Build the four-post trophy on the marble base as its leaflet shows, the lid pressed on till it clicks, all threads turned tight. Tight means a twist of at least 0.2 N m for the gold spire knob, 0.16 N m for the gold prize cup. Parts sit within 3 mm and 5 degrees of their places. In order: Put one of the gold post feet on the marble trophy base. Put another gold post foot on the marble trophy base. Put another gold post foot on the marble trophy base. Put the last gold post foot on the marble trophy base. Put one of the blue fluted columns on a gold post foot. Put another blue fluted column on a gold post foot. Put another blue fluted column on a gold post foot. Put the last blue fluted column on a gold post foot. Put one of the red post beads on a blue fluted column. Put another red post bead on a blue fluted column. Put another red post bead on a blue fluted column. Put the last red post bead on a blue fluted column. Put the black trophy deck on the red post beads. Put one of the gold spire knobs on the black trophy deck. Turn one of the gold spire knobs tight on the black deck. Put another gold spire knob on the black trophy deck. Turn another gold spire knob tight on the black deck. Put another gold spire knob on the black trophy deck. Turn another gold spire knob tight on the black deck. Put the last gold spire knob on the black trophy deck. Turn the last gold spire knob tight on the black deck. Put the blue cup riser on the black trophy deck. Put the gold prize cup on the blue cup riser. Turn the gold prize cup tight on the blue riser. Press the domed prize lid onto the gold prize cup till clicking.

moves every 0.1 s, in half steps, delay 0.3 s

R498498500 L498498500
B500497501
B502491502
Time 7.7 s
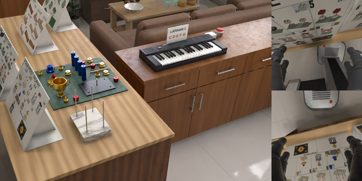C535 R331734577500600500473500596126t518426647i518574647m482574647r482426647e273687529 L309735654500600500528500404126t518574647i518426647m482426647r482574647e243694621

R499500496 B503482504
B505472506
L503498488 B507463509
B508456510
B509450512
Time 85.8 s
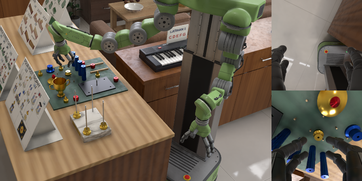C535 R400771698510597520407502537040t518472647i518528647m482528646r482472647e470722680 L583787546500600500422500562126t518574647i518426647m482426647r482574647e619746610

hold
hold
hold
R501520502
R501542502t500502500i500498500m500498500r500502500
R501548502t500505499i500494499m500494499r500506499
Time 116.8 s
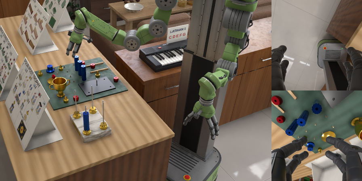C535 R412748699470595507479501402040t518472647i518528647m482527647r482472647e501717683 L583758545500600500422500562126t518574647i518426647m482426647r482574647e619717610

R499538541501510502500
R500522516
R504506501
hold
hold
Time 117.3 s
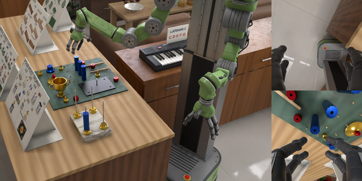C535 R410757718469594512463500407040t518472647i518528647m482527647r482472647e501718688 L583758546500600500422500562126t518574647i518426647m482426647r482574647e619717610

R502498500
hold
R502510500
R502528500
R504540501t500503499i500496499m500497499r500504499
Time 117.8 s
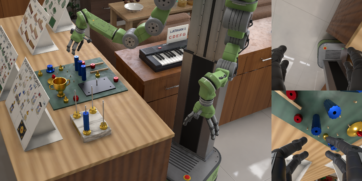C535 R410757718469594513463500407040t518472647i518528647m482527647r482472647e501718688 L583758545500600500422500562126t518574647i518426647m482426647r482574647e619717610

R504542501t500507499i500490498m500491498r500509498
R504536501t500502499i500496499m500497499r500503499
R502526500t500499501i500502501m500501501r500498501
R502516500t500497501m500504501r500496501
Ri500503501
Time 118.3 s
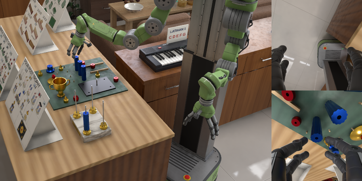C535 R410766718469594512464500407030t518477646i518522646m482523646r482477646e503720688 L583758545500600500422500562126t518574647i518426647m482426647r482574647e619717610

R504500501
Rt500503500i500497500m500497500r500502500
Rt500506500i500494500m500495500r500505500
hold
Rt500506500i500494500m500495500r500505500
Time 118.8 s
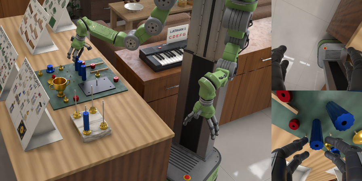C535 R410770718469594513464500407035t518474647i518526647m482526646r482474646e503721688 L583758545500600500422500562126t518574647i518426647m482426647r482574647e619717610

Rt500506500i500498500m500495500r500505500
Rt500500499i500499499
Ri500499499m500495500r500505500
Rt500499499m500495500r500505500
hold
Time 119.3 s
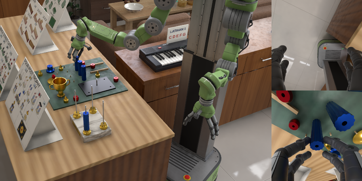C535 R410770719469594513464500407025t518481647i518522647m482518646r482481646e503720688 L583758546500600500422500562126t518574647i518426647m482426647r482574647e619717610

Rm500495500r500505500
Rm500495500r500505500
Rm500495500r500505500
Rm500495500r500505500
Rm500495500r500505500
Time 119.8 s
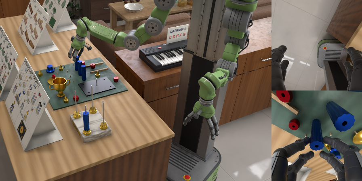C535 R410770719469594513464500407026t518479647i518521647m482512647r482487647e503721688 L583758545500600500422500562126t518574647i518426647m482426647r482574647e619717610

Rm500495500r500505500
Rt500505499i500493498m500494497r500506497
Rt500510497i500485495m500488493r500512493
Rt500514495i500479492m500482489r500518489
hold
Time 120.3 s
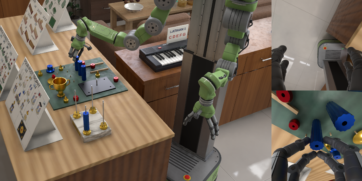C535 R410770719469594513464500407026t518479646i518521647m482507647r482493647e503720688 L583758546500600500422500562126t518574647i518426647m482426647r482574647e619717610

Rt500514495m500482491r500518491
hold
hold
hold
hold
R502496499
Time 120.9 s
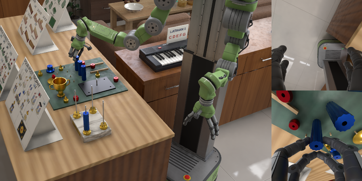C535 R410769718469594513464500407021t518481646i518518646m482505646r482494645e503721688 L583758546500600500422500562126t518574647i518426647m482426647r482574647e619717610

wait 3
R504476499
R503454497
R504440482500492500500
R507438463500484498500
R510438439501482496500
R514442421499480496500
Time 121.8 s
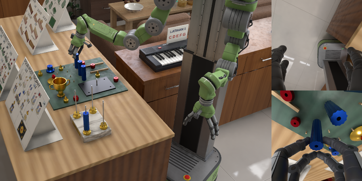C535 R411761717468594512466500406021t518481646i518518646m482505646r482494645e503720687 L583758546500600500422500562126t518574647i518426647m482426647r482574647e619717610

R517446411499480496500
R517446409499480496500
R517446409499480496500
R519448410499480496500
R521450410499480496500
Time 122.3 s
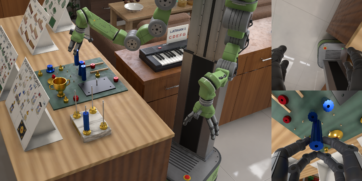C535 R414746696469595507483502401021t518481646i518518646m482505646r482494645e503718681 L583758545500600500422500562126t518574647i518426647m482426647r482574647e619717610

R521450408499478496500
R524452407499478498500
R526454407499478498500
R528456408499478498500
R530460408499478498500
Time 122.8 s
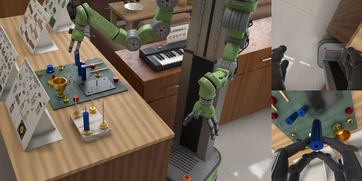C535 R419733671471596501503502400021t518481646i518518646m482505646r482494645e503713673 L583758545500600500422500562126t518574647i518426647m482426647r482574647e619717610

R532462407499478498500
R534464407499476498500
R536466408498476500500
R538468408498476500500
R540470409498476500500
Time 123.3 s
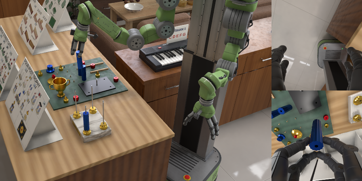C535 R427722645473596495524501403021t518481646i518518646m482505646r482494645e504707664 L584758545500600500422500562126t518574647i518426647m482426647r482574647e619717610

R540474409498476500500
R542478407498476500500
R546480408498476501500
R548482410498476501500
R550486411498474501500
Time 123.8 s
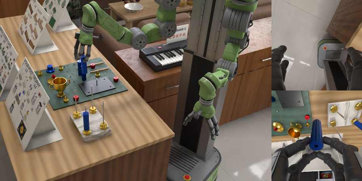C535 R437715619475596488545501411021t518481646i518518646m482505646r482494645e507701655 L584758545500600500422500562126t518574647i518426647m482426647r482574647e619717610

R551490411498474501500
R553492412498476501500
R553494412497476503500
R555498414497474503500
R556502417497474503500
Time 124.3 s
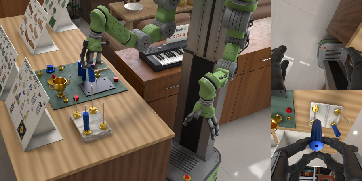C535 R451712593477595481564501424021t518481646i518518646m482505646r482494645e511700645 L584758545500600500422500562126t518574647i518426647m482426647r482574647e619717610

R553508422495478503500
R538520443495484503500
R524528467498490501500
R511520486
hold
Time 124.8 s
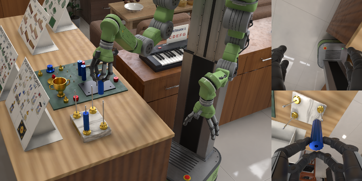C535 R465714571478594475579502439021t518481646i518518646m482505646r482494645e514703636 L584758545500600500422500562126t518574647i518426647m482426647r482574647e619717610

R501498504498498500500
R501498504t500514494i500482494
Re514460520
hold
hold
